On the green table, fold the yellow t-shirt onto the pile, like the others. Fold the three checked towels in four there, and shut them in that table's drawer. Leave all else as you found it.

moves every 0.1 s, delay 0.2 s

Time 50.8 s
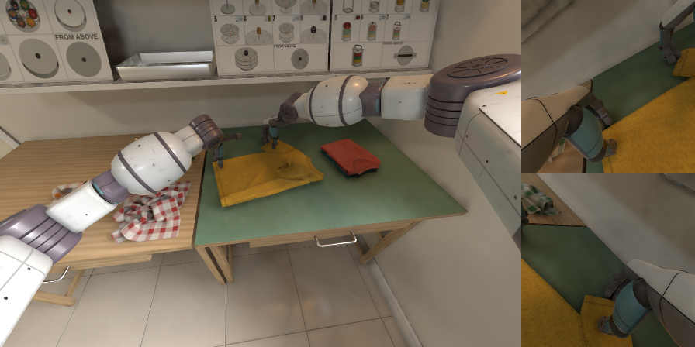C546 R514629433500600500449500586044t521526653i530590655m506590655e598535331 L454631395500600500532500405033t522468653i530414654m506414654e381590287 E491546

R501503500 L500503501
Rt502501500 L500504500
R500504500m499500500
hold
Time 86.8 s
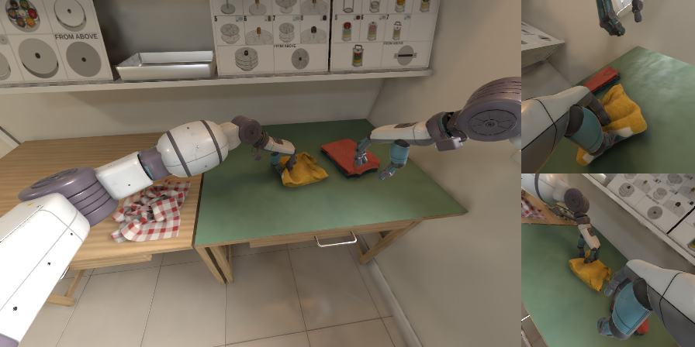C546 R584591344500600501453500588049t522523653i530593655m506593655e674543236 L525627379513599505406514469002t522450650i529429653m506428653e400578305 E491546

L508472502499500503500e508478511
L510470502499500503500
L511468502499500504500
L512465503499499504500
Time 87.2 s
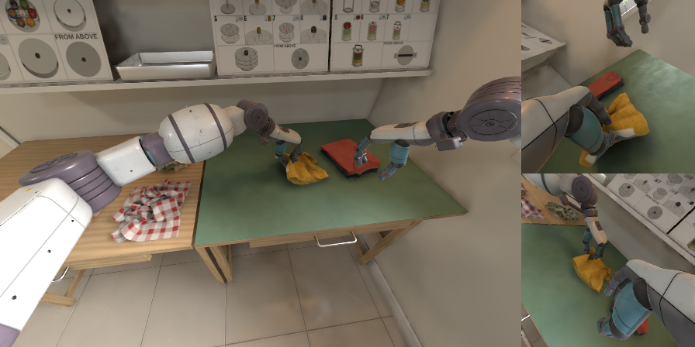C546 R584590344500600501453500588049t522523653i530593655m506593655e674543236 L528616380509600503406510468002t522450650i529429653m506427653e404571309 E491546

L514463503498499504500
L513462502498499504500e517470512
L512463501499498504500
L508466501500497503500
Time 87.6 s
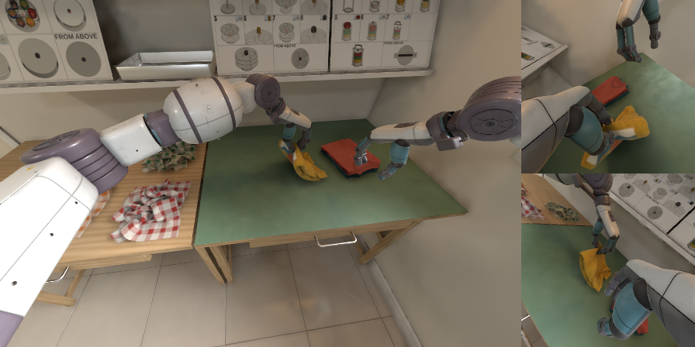C546 R584590344500600501453500588049t522523653i530593655m506593655e674543236 L533600381503600500406503467002t522450650i529429653m506428653e410561314 E491546

L504470500500497501500
L498473498500494500500
L496476495500491500500e492481499
L494480492500489500500
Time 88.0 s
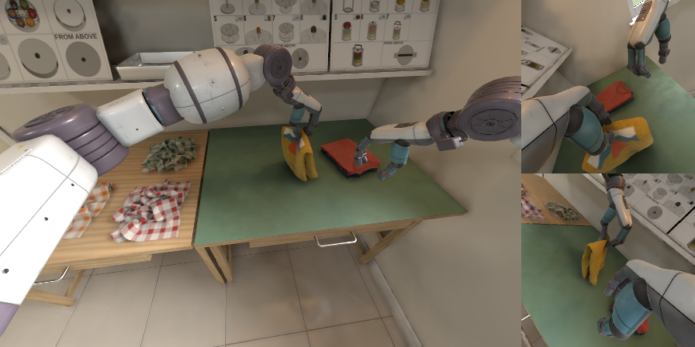C546 R584590344500600501453500588049t522523653i530593655m506593655e673543236 L536586381500600500407500463001t522450650i529429653m506428653e414550317 E491546

L493482491500487500500
L492484490499486500500
L492486490500486500500
L491489490500487500500
